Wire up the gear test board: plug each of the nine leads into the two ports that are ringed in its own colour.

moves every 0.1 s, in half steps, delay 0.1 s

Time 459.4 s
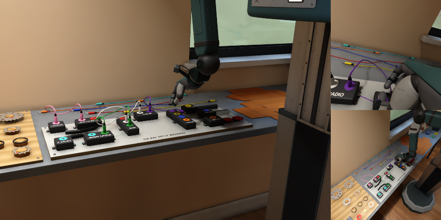C518 R511593551459591496489500599005t520532606i518560608m506544565e533458532

Ri501495500
R500500500t499504500i501495500
Rt500503500i501495499
Ri500496500
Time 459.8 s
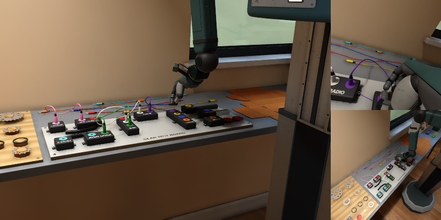C518 R510593551460591495489500599000t518536606i519555608m506543574e533458532

Rt500502500
Rt500502500
R503504500t500504500
R506508500500502500500t500504500
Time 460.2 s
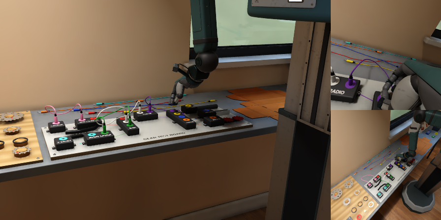C518 R511593551460591495489500599000t518539606i519552608m506544574e533458532

R504510501t500500499
R501512501t500501499i501496498m500500498
R501512499m500500497
R500512497t501506497i501494496m500500497
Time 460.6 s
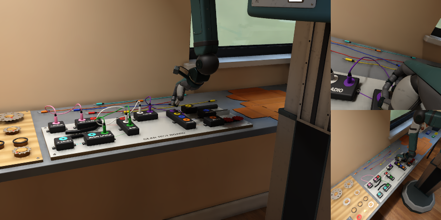C518 R511595551460591495490500599000t518539606i519551608m506544572e534461533

R500512497t500502499i500498499m500500497
R500512500m500500497
Rm500500497
R503502500
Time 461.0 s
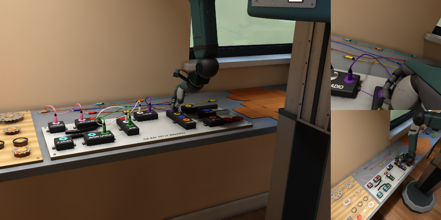C518 R511597551459591495490500599000t517539606i519551608m507544569e534463533

R500492500
R499486501t500501499i500499499
R499488501t500499499i500502499m500500501
R501492501t500496500i499507500m500500502
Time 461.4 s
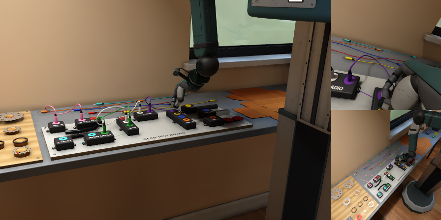C518 R511596551459591496490500599000t517539606i519551608m507544568e534461533

R513492501500502500500t500493501i499510500m500501504
R524492503500506500500t500494501i499509501
R520494502m500500502
Rm500500502
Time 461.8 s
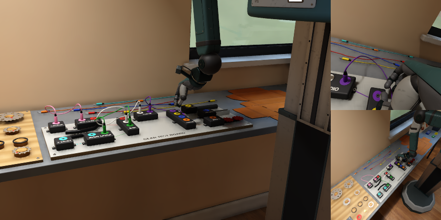C518 R514594552459591496492500600005t517533607i518561608m507544572e535460534

hold
hold
R509482505500504503500t500497500i499503500m500499501
R514470515500510506500
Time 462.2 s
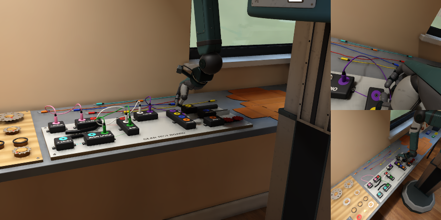C518 R515593552459591497494500600006t517532607i518562608m507544573e536459534

R503488532500522518500
R489518552499530528500
R482536559499530531500
R484538558499528528500
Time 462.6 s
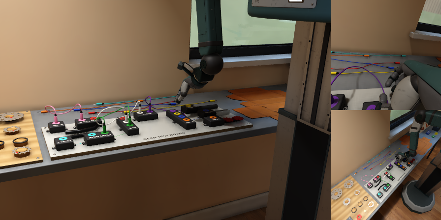C518 R514593560446584504509501600009t517530607i517565608m507543574e538461536

R489534546499520523500
R492526536500514516500
R496516520
hold
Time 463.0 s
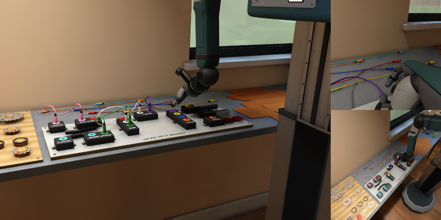C518 R510599569435576511522505597009t517530607i517565608m507543574e540472536

hold
R501498501
hold
hold
R501514501
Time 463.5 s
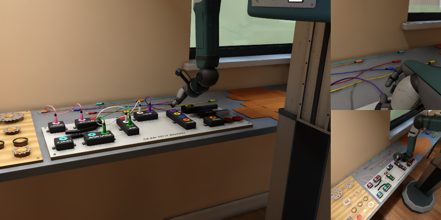C518 R511599570436576511522504597009t517530607i517565608m507543574e540472536

R501526501
R501532499
R500528500
R503520497
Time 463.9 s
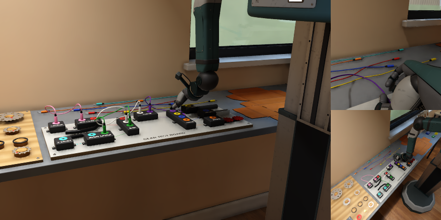C518 R510603570435576511522504597009t518530607i517565608m507543574e540476536

R504512496500500500500t498504500i501494499
hold
hold
Ri500495500
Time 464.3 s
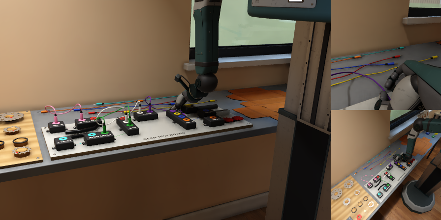C518 R510605570436576511522505597002t519535606i518561608m507543574e540478535

Rt499500500i500496500
Rt499500500i500495500
Rt499501500i500495500
Rt499502501i500495500
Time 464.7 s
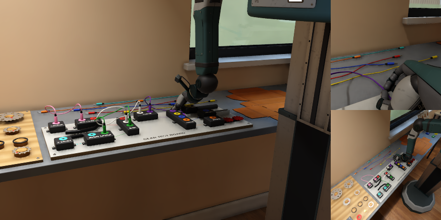C518 R510606570436576511522504597000t518537606i519555608m507543574e541478535

Ri501495500
Rt500503501i501495499
Rt499504500i501495498
Rt499504500
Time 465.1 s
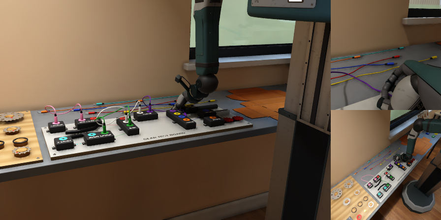C518 R511606570436576511522504597000t519539607i519551608m507542575e541478536

Rt499502500i500499499
Rt500504498i501495497
Rt500508495i502492494m499500497
Rt500511493i502489492
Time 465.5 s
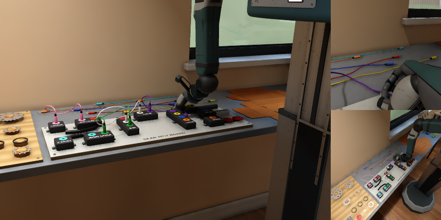C518 R511606570436576511522504597000t519539607i520551609m507542575e541478536

Rm499500497
Rm500500496
Rm500500496
Rm500500496
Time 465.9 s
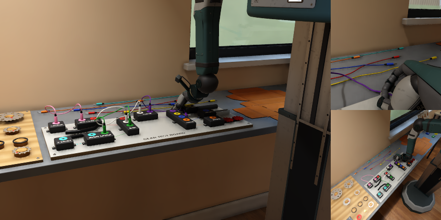C518 R511606571436576512522504597000t519539606i520550608m507540574e541478536

Rm499500496
Rm499500495
hold
R497500492
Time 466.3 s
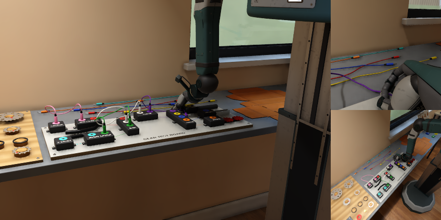C518 R511606571436576512522504597000t519539606i520550608m507539574e541478536

R496488496
R493472502500500503500m500501495
R491454510i502489492m500501495
R493446517501498499500
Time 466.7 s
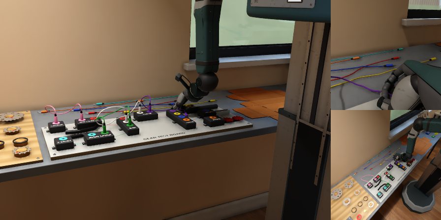C518 R512602572436576512523504597000t519539606i520550608m507539570e541474537

R499450528505492488500t500508495i501492494m500501498
R507456538507488480500t500505497i501494496m500501498
R517466541508484475500m500501498
R527472542510482471500m500501498
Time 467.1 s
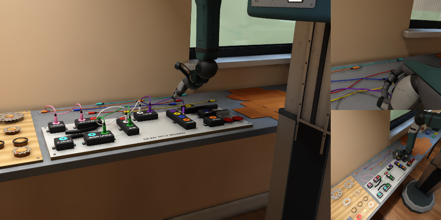C518 R512592579443581512517498598000t519539607i520550608m507540567e544463539

R534482538507482468500
R539492534505482467500m500501499
R543500530504482469500m500501499
R546502530504482469500m500501499
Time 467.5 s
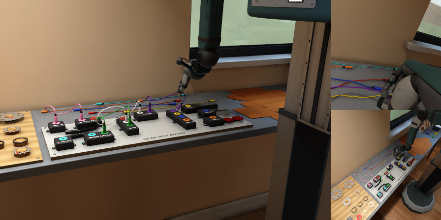C518 R520590586462592510503491600000t518539607i519550608m507541565e549458541

R546504527504480469500m500501499
R547506525504480469500m500501499
R544506526502480470500t500506497m500502499
R544506526501480472500t500505497
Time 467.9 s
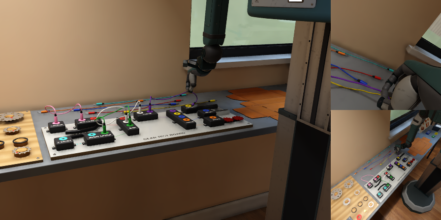C518 R530591592482598508486489598000t518539607i519550608m507543564e554457543

R537504522498482475500
R529504518499486480500m500501499
R516502509499492489500
hold
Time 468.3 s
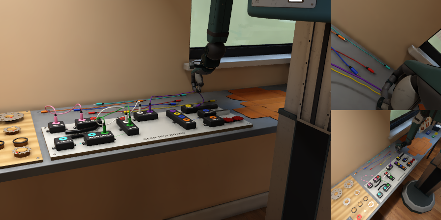C518 R537592596496600506474493596000t518539606i519550608m507544563e557457544

hold
hold
R502486504
R502472507
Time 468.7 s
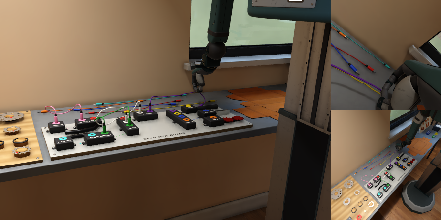C518 R538592596498600506472493596000t518539606i519550608m507545563e558456544

R501462508
R501460508
R499464510
R501472508
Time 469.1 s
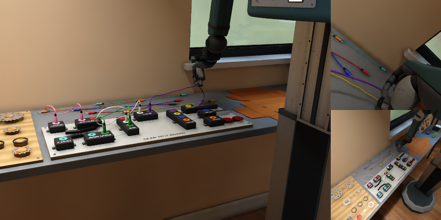C518 R538584598498600507472493596000t518539606i519550608m507545563e558449543

R500484503
hold
R500500500
hold
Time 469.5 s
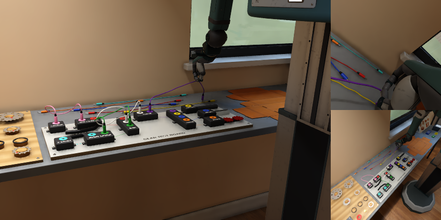C518 R538581599498600506473493596000t518539606i519550608m507545563e558447543

hold
hold
hold
hold
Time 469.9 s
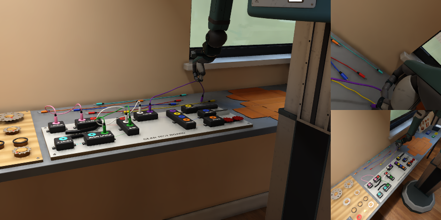C518 R538581599498600506473493596000t518539606i519550608m507545563e558447543

hold
hold
hold
R499506483500498500500
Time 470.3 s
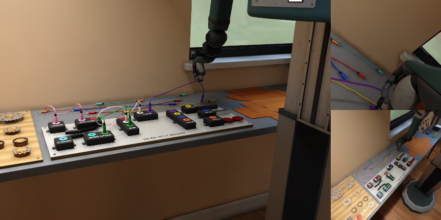C518 R538581599498600506473493596000t518539606i519550608m507545563e558447543

R495512466
R482520463500494500500
R467528471500492500500
R458534479500490500500
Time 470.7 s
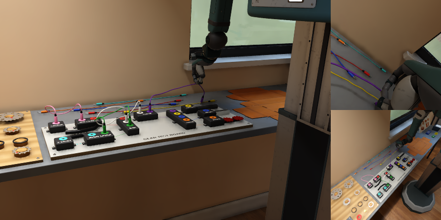C518 R536585593498600506470493595000t518539606i519550608m507545563e555449542

R455536484500490500500
R457538486500490500500
R459540486500492500500
R464544487500492500500
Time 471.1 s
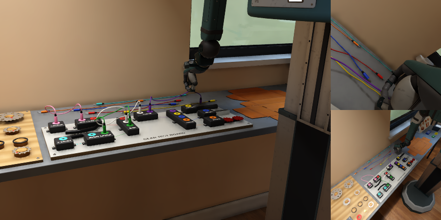C518 R528591590498600506464493593000t518539606i519550608m507545563e551455542

R467548489501494501500
R471550493501494501500
R477550496
R483542498500496500500
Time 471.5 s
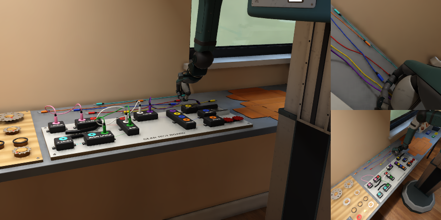C518 R521603588497600506459493591000t518539607i519550608m507545563e546468540

R487532497i501495496
R491516498t500502498i501499497m500500502
Rt499496499i499508499m499499507
Rt499490502i498514501
